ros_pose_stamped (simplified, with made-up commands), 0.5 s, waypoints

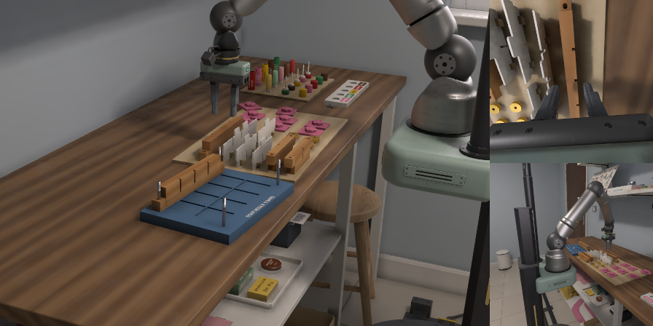R 536 153 99, -1 0 -100, 100 4 -1, 36. Base. Camera -175 1776 639, 35 -87 -36, -92 -39 4
pose: {position: {x: 0.5359, y: 0.1533, z: 0.0989}, orientation: {x: -0.695, y: -0.719, z: 0.002, w: 0.002}}
gripper: {position: 0.0364}
base: {forward: 0.0000, left: 0.0000, turn_left: 0.000}

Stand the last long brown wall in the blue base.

pose: {position: {x: 0.5360, y: 0.1527, z: 0.0404}, orientation: {x: -0.695, y: -0.719, z: 0.002, w: 0.000}}
base: {forward: 0.0000, left: 0.0002, turn_left: 0.000}
